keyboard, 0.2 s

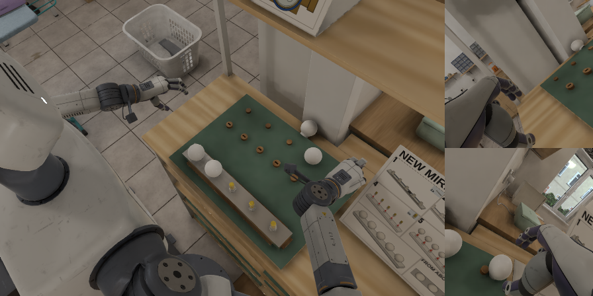R 247 914 434, 30 91 27, 73 -40 55, 70, tips 15 4 124, 24 89 125, 7 90 125, -10 40 66, -21 39 60. L -263 887 741, 41 89 23, -77 47 -43, 71, tips 15 -4 124, 23 -90 125, 6 -90 125, -10 -40 66, -21 -39 60. Base. Camera 1022, -10 85 52, 99 12 0

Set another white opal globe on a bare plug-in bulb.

R> x1 L> a1
